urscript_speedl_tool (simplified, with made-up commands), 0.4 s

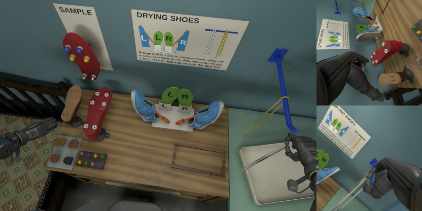R 412 631 196, 1 91 42, 5 -42 91, 0, tips 15 31 91, 16 43 92, 6 37 53, -9 36 47, -19 35 43. L -506 861 341, -22 77 60, -94 0 -34, 81, tips 12 10 103, 18 -89 104, 3 -90 105, -11 -90 102, -23 -87 86. Base. Camera 1953, 0 88 47, 100 -1 0

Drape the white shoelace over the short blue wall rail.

right: speedl(in_tool([-0.105, 0.012, 0.007, -0.14, -0.07, 0.12]), a=5)
right: rq_move(254)
right: set_thumb([0.000, 0.000, 0.000])
right: set_index([0.000, 0.000, 0.000])
right: set_middle([0.000, 0.000, 0.000])
right: set_ring([0.000, 0.000, 0.000])
right: set_little([0.000, 0.000, 0.000])
left: speedl(in_tool([0.000, -0.001, -0.001, 0.00, 0.00, 0.00]), a=5)
left: rq_move(0)
left: set_thumb([0.000, 0.000, 0.000])
left: set_index([0.000, 0.000, 0.000])
left: set_middle([0.000, 0.000, 0.000])
left: set_ring([0.000, 0.000, 0.000])
left: set_little([0.000, 0.000, 0.000])
set_base([0.000, 0.000, 0.000])
